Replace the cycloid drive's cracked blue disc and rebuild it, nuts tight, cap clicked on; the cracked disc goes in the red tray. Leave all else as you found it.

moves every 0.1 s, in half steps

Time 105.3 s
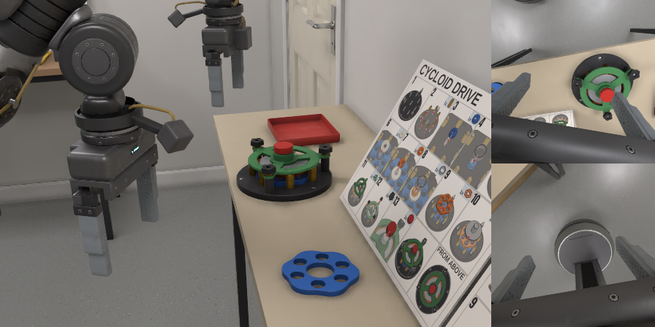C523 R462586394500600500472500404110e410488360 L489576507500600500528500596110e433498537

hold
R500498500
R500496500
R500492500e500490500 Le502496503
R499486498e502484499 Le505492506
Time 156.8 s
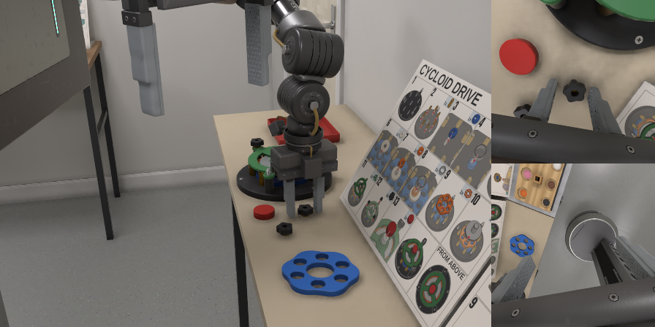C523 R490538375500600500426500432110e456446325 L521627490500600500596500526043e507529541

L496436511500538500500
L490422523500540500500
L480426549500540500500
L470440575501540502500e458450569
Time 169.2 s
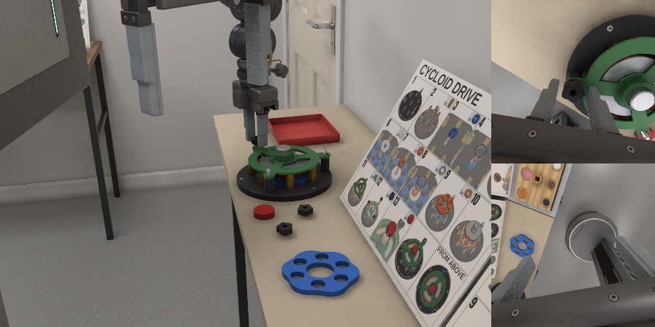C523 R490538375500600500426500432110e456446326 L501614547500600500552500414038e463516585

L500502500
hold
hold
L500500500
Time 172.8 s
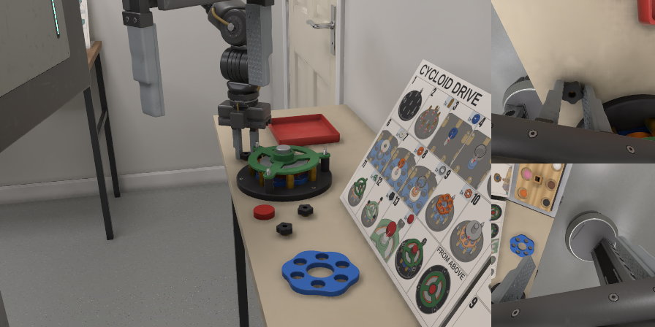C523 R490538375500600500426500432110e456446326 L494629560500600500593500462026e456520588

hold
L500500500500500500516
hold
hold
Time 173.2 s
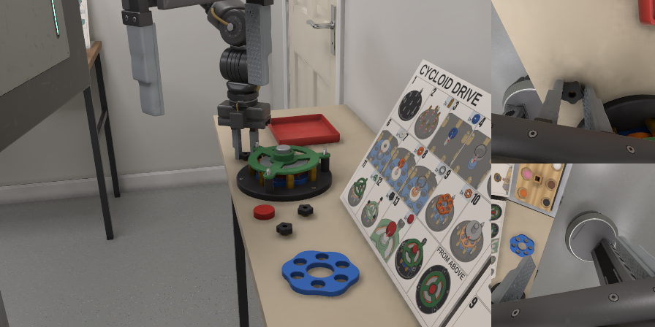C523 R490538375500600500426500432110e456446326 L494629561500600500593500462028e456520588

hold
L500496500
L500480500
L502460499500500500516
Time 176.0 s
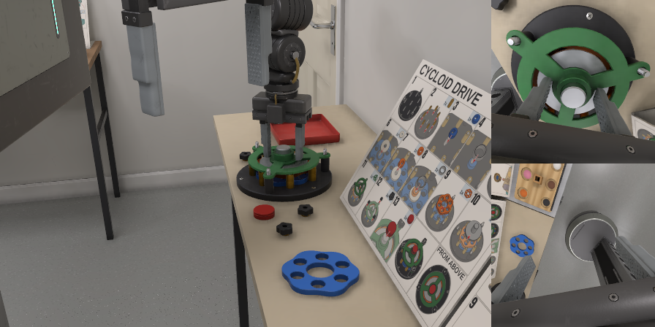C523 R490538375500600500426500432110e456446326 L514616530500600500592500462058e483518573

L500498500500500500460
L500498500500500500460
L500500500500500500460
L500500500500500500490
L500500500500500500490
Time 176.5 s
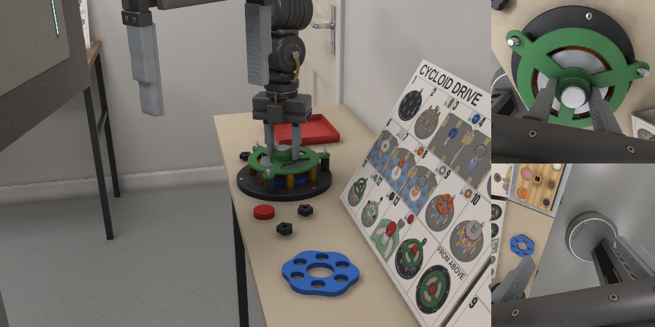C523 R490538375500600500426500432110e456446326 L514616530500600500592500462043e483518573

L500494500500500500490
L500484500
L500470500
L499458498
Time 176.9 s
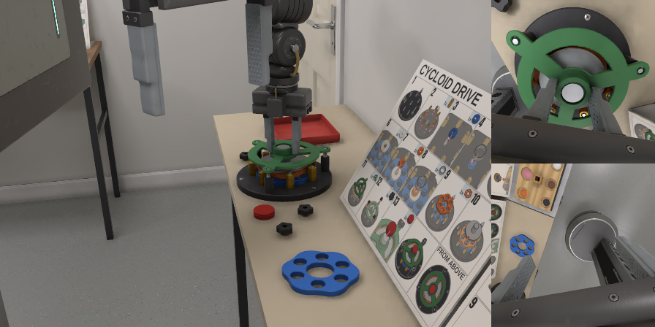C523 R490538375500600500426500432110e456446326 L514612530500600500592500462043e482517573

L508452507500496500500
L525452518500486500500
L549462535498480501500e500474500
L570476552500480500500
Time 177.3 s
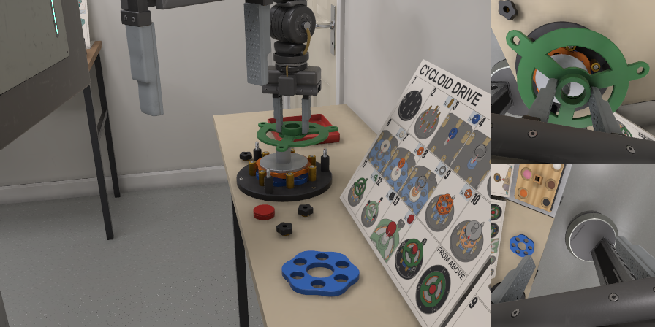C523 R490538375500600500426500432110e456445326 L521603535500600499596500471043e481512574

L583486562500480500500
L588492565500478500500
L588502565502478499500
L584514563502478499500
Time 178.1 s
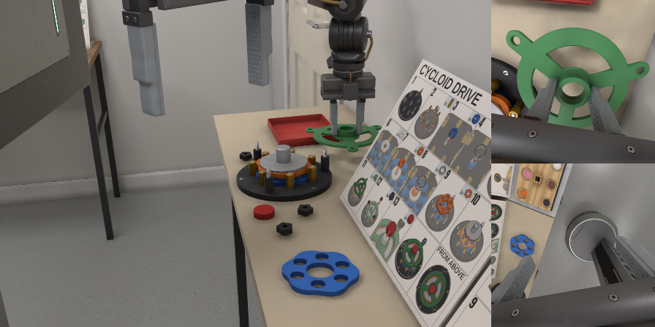C523 R490538375500600500426500432110e456445325 L551616556500600500600500502043e495519560

L510578510502480499500
L502560503502484499500
L500536500502488499500
hold
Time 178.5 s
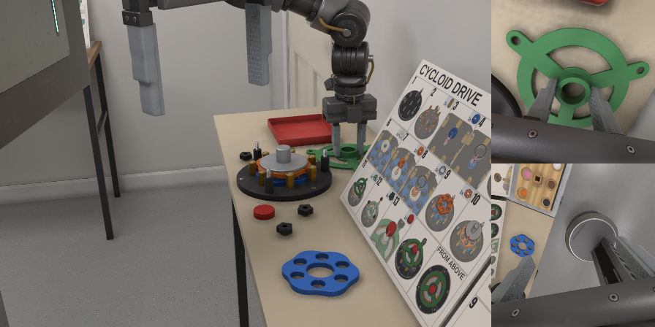C523 R490538375500600500426500432110e456445326 L552627557500600500599500513043e498528555

L499502498
hold
hold
L500500500500500500515
hold
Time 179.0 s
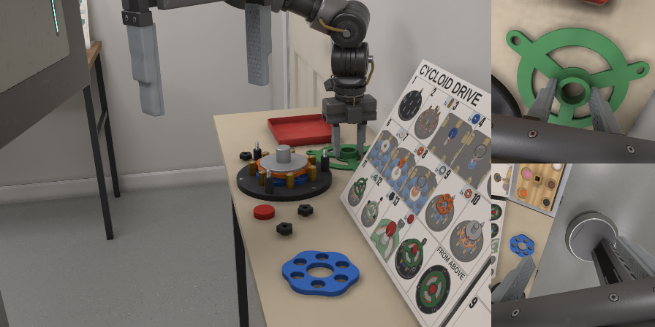C523 R490538375500600500426500432110e456445326 L552627557500600500599500513044e498528555

hold
hold
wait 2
L500490500
L499474498
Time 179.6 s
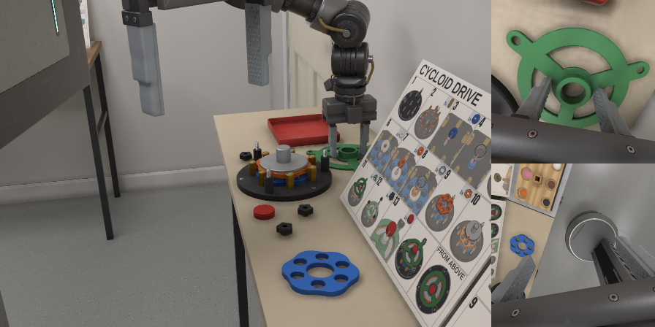C523 R490538375500600500426500432110e456445326 L552627557500600500599500513058e498528556

L488456492500500500488
L470446478e471456541
L450444463e459456551
L434450453e453466550
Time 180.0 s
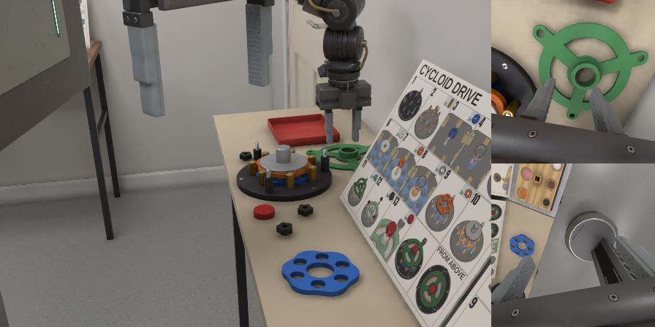C523 R490538375500600500426500432110e456446326 L546617553500600501599500513046e493520563

L425456445e452472546
L424460443
L421464440498500501500
L423464442
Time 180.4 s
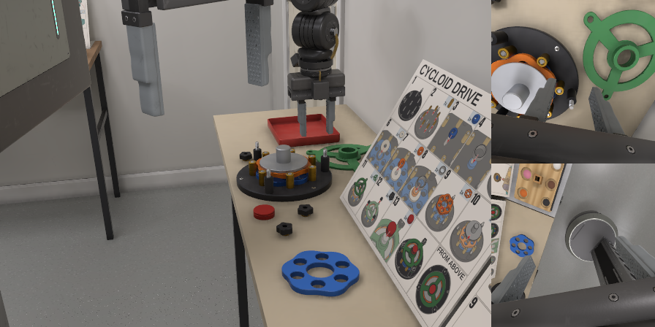C523 R490538375500600500426500432110e456446326 L530608542501600501599499513046e484515572

Re502500499 L424472443e480484516
L430486448e491480507
L446506458e499494498
L466524473e504508499
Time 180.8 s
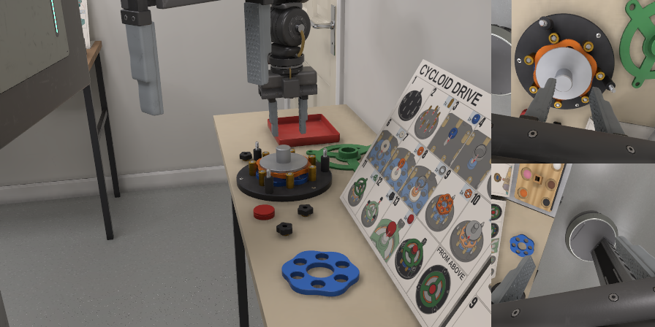C523 R490538375500600500426500432110e456446325 L516605531501600500599499513046e481513575

L483526488
L496514495
hold
hold
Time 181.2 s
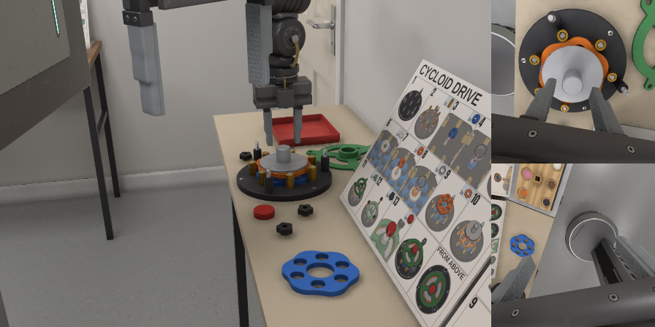C523 R490538375500600500426500432110e456446325 L514608530500600500599500513046e481514574

hold
hold
L498512501
L498524501
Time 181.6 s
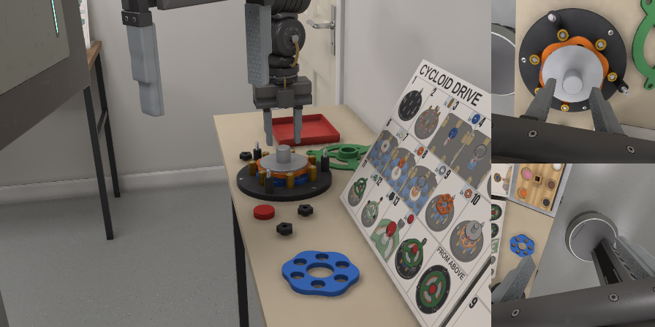C523 R490538375500600500426500432110e456446325 L514609530500600500599500513046e481515574

L498528501
L500524500
L500520500
L500516500
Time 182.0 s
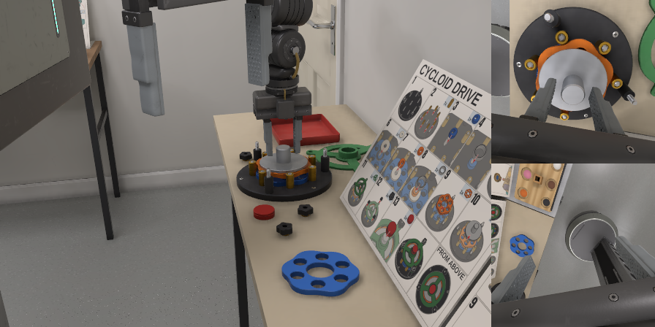C523 R490538375500600500426500432110e456446325 L514614530500600500599500513046e482518573

L500508500
hold
hold
L499500498500500500460
L499500498500500500460
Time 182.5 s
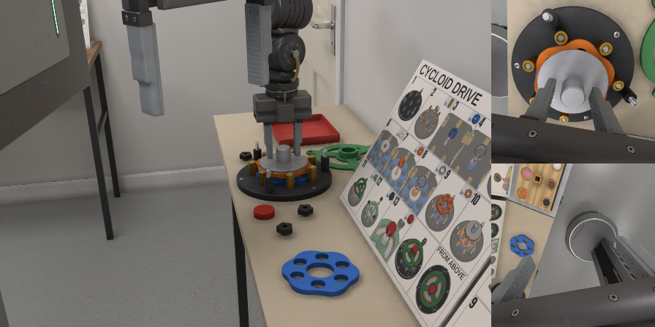C523 R490538375500600500426500432110e456446325 L514615530500600500599500513046e482518573

L500500500500500500460
L500500500500500500461
hold
hold
L500494500
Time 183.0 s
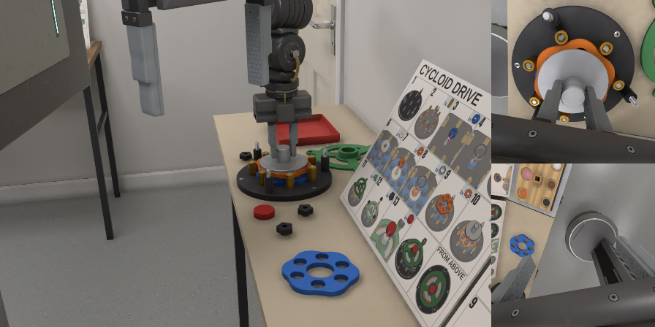C523 R490538375500600500426500432110e456446325 L514615530500600500599500513029e482518573

L500484500
L500470500
L500458500
L498446504
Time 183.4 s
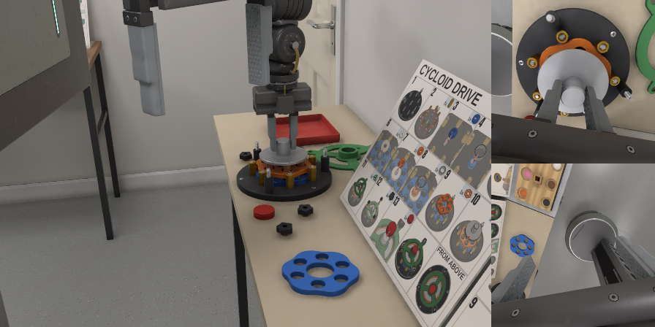C523 R490538375500600500426500432110e456446325 L514611530500600500599500513029e481516574

Re499500498 L494434512e482462512
L486436534e467456519
L477452562e442470536
L469474583e424490546
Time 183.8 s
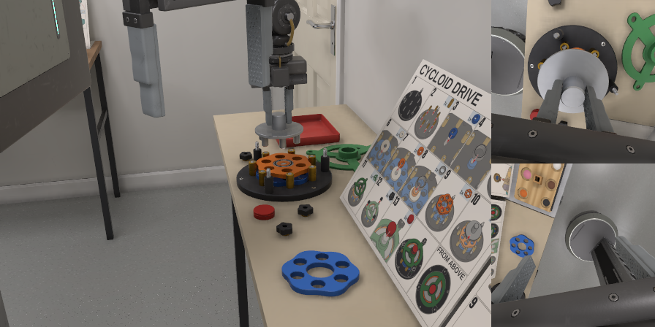C523 R490538375500600500426500432110e456446325 L512599535500600500599500513029e473509579

L467494596e417508546
L464508603
L464512603
L465514600
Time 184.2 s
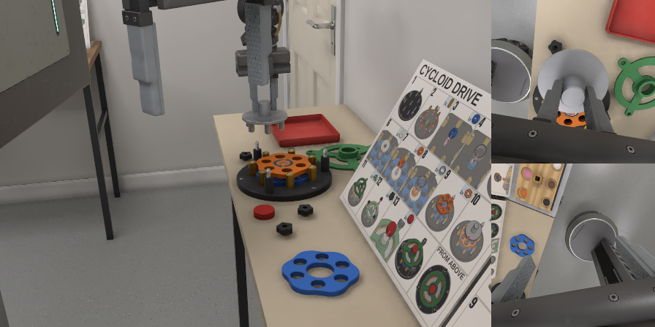C523 R490538375500600500426500432110e457445325 L505599558500600499599500513029e456511588

L463514598
L465522597
L468536592
L474554577
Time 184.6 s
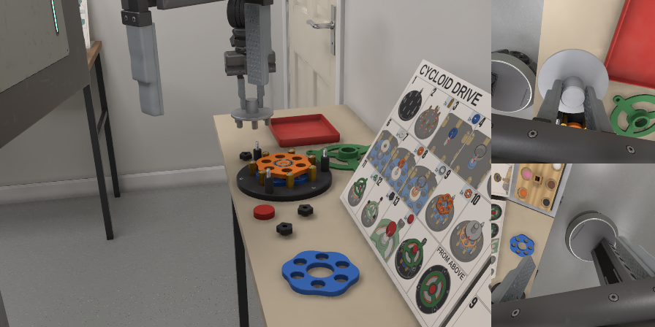C523 R490538375500600500426500432110e457445325 L498604579500600499599500513029e443515592

L482566551
L490566529
L497552510
L500530500
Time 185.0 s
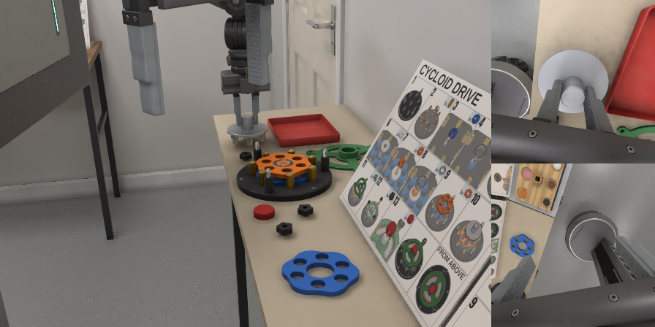C523 R490538375500600500426500432110e457445325 L495616587500600500599500513029e443517592

L500512497
hold
hold
hold
hold
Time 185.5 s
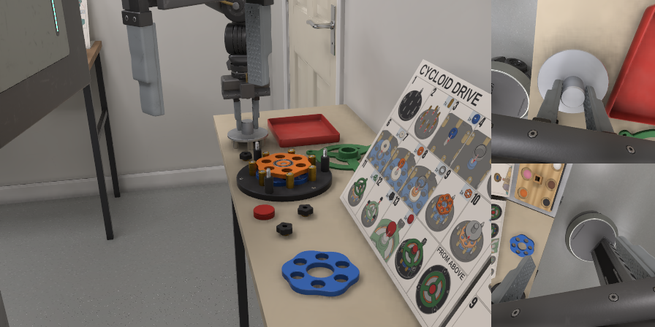C523 R490538375500600500426500432110e457445325 L495619586500600500599500513029e444517592

L500500500500500500517
hold
hold
hold
hold
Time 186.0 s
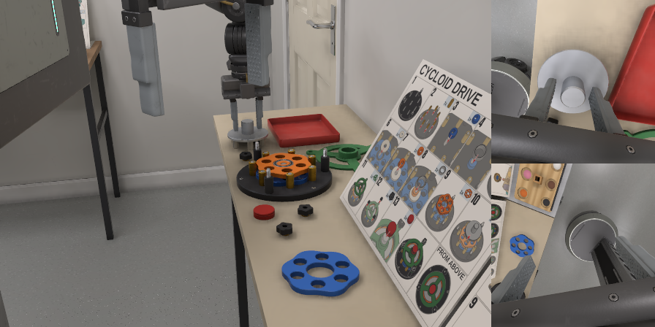C523 R490538375500600500426500432110e457445325 L495619586500600500599500513046e444517592

hold
L499496498
L499482498
L500464497
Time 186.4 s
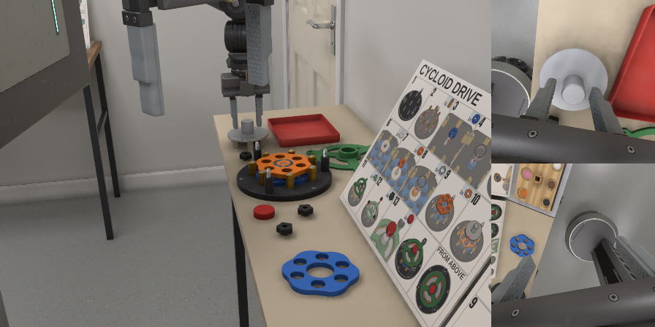C523 R490538375500600500426500432110e457445325 L495617586500600500599500513046e443517592

L506456485
L513456464500500500540
L521470437500500500540
L530484412500500500540
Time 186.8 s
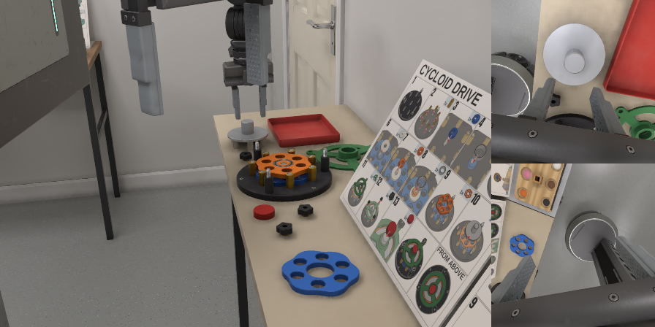C523 R490538375500600500426500432110e457445325 L498609577501600500599499513056e444516592

L534496399501500502540
Re498500501 L537500396501500502540e577490477
L536504397498500501533e581492474
L536502394e583490467
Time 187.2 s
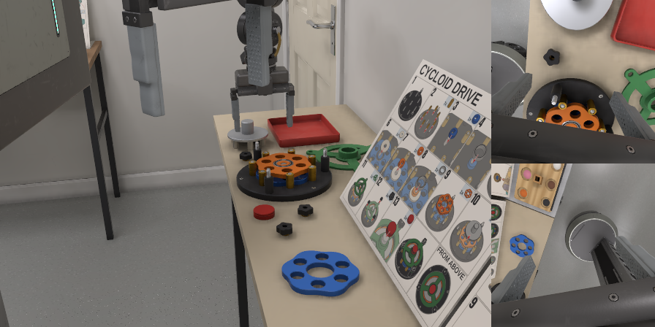C523 R490538375500600500426500432110e456445326 L505609558500600501599500513106e459514587

L533504394e587494461
L536504397e589494452
L533512404
L530518412
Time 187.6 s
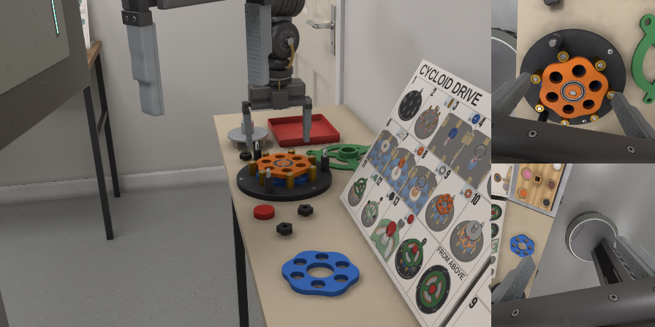C523 R490538375500600500426500432110e456445326 L512611534500600500599500513110e477513577

L520526435
L511528463
L505520483
hold
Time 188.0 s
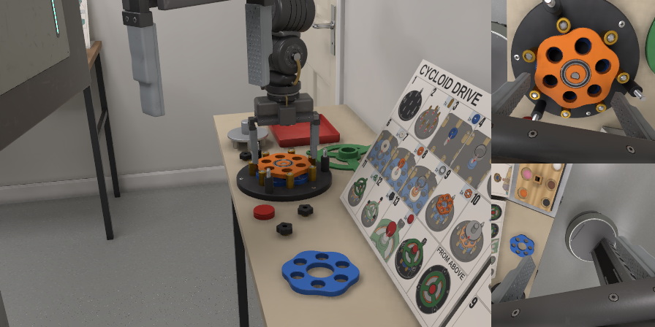C523 R490538375500600500426500432110e456445326 L514616526500600500599500513110e486516570

hold
hold
hold
hold
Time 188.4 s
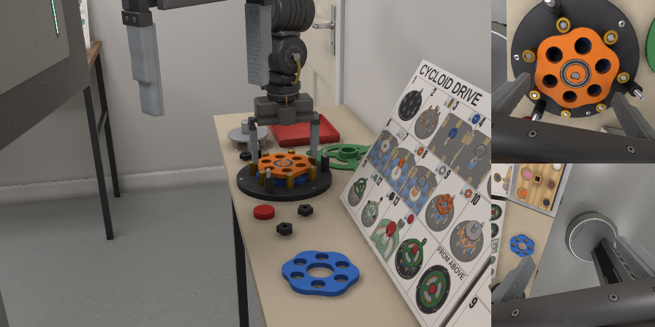C523 R490538375500600500426500432110e456445326 L514616526500600500599500513110e486516570

L503506500499500506500
L504510502499500511500
L503512500499500511500
L500512500
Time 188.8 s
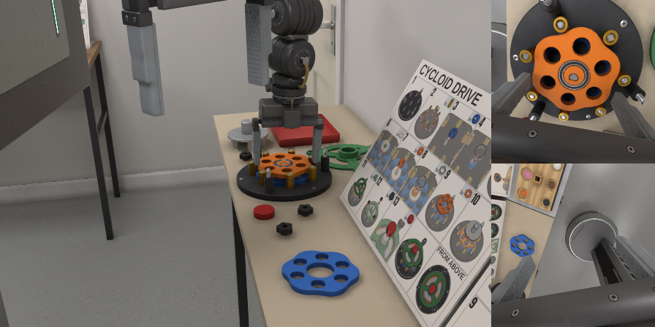C523 R490538375500600500426500432110e456445326 L515618526494600499599506513110e488517569

L500510500
L500508500
L497506500
L494502499
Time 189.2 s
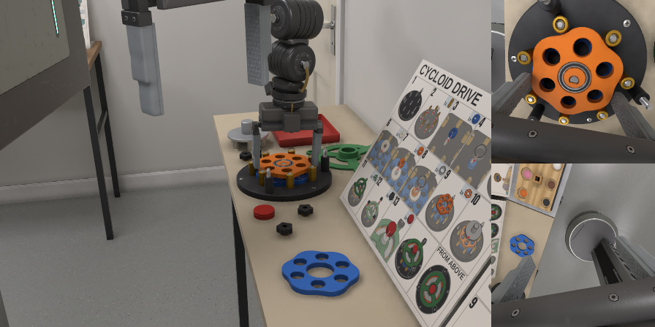C523 R490538375500600500426500432110e456445326 L515620527494600499599506513110e488518568

L496502498500500497500
L499502498499500493500
L497504500501500492500
L497504500501500492500
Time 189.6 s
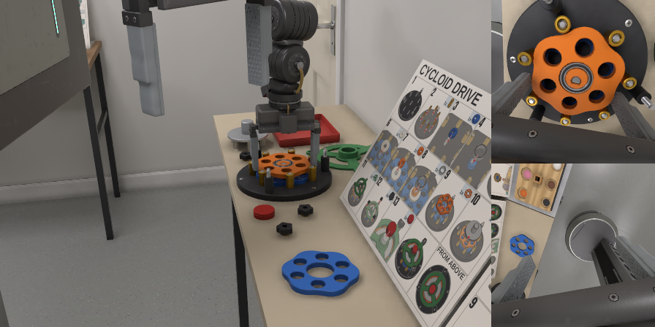C523 R490538375500600500426500432110e456445326 L514620526498600499599503513110e487519569

L500506500
L501508502500500497500
hold
L500502500
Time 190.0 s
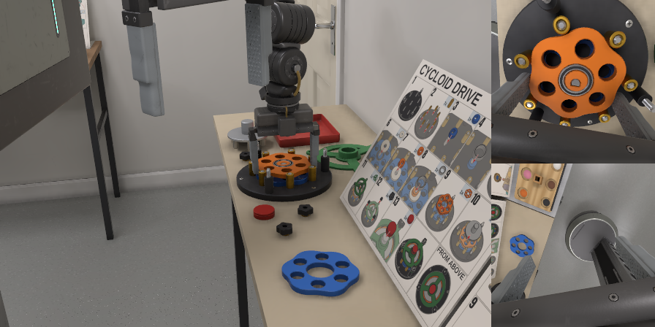C523 R490538375500600500426500432110e456445326 L514622527500600500599500513110e486520570

hold
hold
L500500500500500500460
L500500500500500500460
L500500500500500500460
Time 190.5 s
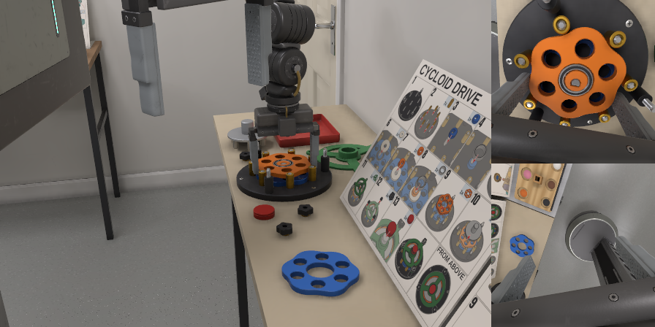C523 R490538375500600500426500432110e456445326 L514622526500600500599500513110e486520570

hold
L500498500
L500484500
L500466500
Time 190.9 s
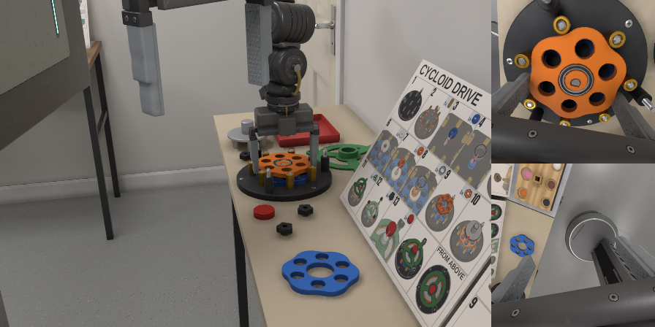C523 R490538375500600500426500432110e456446326 L514621527500600500599500513109e486519570

L497444510e489466512
L493432523
L486438552
L479456583
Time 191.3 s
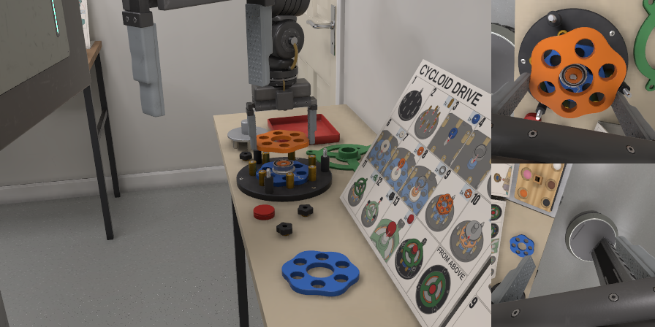C523 R490538375500600500426500432110e456445326 L514609530501600500599499513109e480512575

L474482602
L473500611
L472508612
L472508612
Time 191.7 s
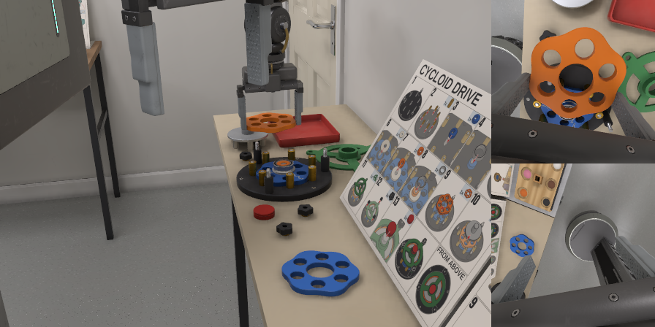C523 R490538375500600500426500432110e456445325 L508607555500600499599500513109e462513586

L473508611
L472508612
L472508612
L472510612
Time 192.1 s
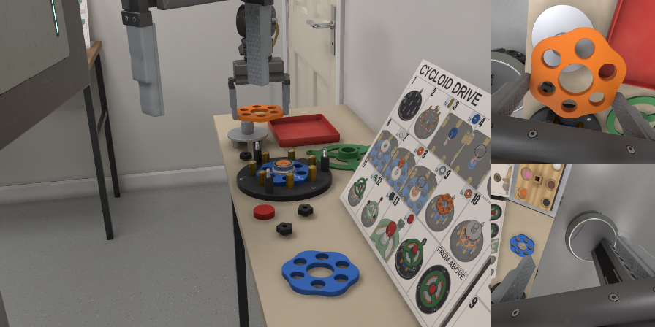C523 R490538375500600500426500432110e456445325 L503608575500600499599500513109e448515591

L473510611
L472508612
L473508614
L475510610
